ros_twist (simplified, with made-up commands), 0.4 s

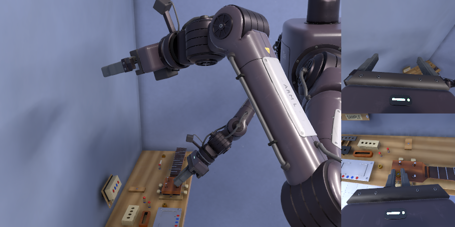R 448 -278 907, 72 15 -68, 20 -98 0, 14. L 473 194 1428, 80 -53 -29, -54 -84 5, 110. Base. Camera 260 1003 1592, 15 -94 -31, -99 -15 -3

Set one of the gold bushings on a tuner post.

right_twist: {linear: {x: -0.001, y: -0.001, z: -0.006}, angular: {x: 0.00, y: 0.00, z: 0.00}}
right_gripper: {position: 0.025}
left_twist: {linear: {x: 0.000, y: 0.000, z: 0.000}, angular: {x: 0.00, y: 0.00, z: 0.00}}
left_gripper: {position: 0.110}
cmd_vel: {linear: {x: 0.000, y: 0.000}, angular: {z: 0.000}}
